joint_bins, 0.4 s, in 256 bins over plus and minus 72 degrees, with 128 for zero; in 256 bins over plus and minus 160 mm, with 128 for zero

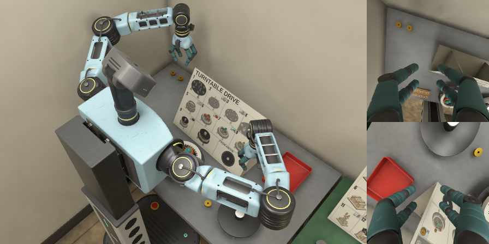R joints 117 80 -124 130 -91 82 93, 363 -296 151, 0 0 -100, -71 70 0, 46, tips 19 -31 131, 19 31 131, -19 31 131, -19 -31 131. L joints 108 44 -95 90 104 -98 150, 505 210 290, -1 -1 -100, 25 -97 0, 35, tips 18 26 131, 19 -26 131, -19 -26 131, -19 26 131. Torso joints 671. Base. Camera -288 -620 1310, 42 45 -79, 70 -71 -4

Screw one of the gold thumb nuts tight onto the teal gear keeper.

128 128 128 128 128 128 128 105 128 128 128 128 128 128 128 128 128 128 128 128 113 123 124 106 119 141 130 79 128 128 128 128 128 128 128 128 128 128 128 128 128 128 128 128
